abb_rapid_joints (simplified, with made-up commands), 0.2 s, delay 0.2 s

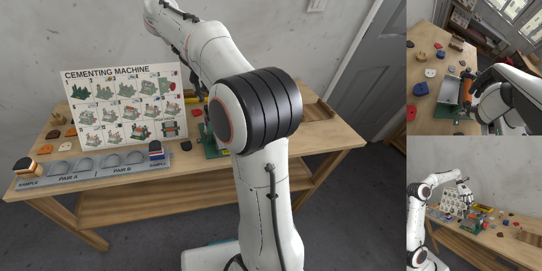R joints -16 20 72 -84 140 67, 583 26 191, 0 1 -100, -34 -94 0, 31, tips 22 39 176, 33 91 177, 8 93 178, -14 60 82, -31 57 75. Torso joints 320. Base. Head -10 46. Camera 21 143 588, 69 -12 -72, -17 -99 0
MoveAbsJ [-15.9,19.9,72.3,-84.3,139.6,67.4], v10, fine, tool0;
g_MoveTo 31.3;
Set_thumb [21.9,39.2,175.8];
Set_index [33.5,91.1,177.2];
Set_middle [8.1,92.5,177.5];
Set_ring [-14.0,59.6,81.6];
Set_little [-31.3,57.4,75.2];
Set_torso [320.3];
Set_base [0.0,0.0,0.0];
Set_head [-9.7,45.8];

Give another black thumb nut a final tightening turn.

MoveAbsJ [-14.9,5.1,90.8,-69.2,102.9,61.5], v400, fine, tool0;
g_MoveTo 35.4;
Set_thumb [22.1,37.0,176.5];
Set_index [33.5,94.8,178.0];
Set_middle [8.6,94.5,177.9];
Set_ring [-13.9,57.8,89.8];
Set_little [-30.3,56.5,81.5];
Set_base [-0.2,0.1,0.0];
Set_head [-9.6,45.8];
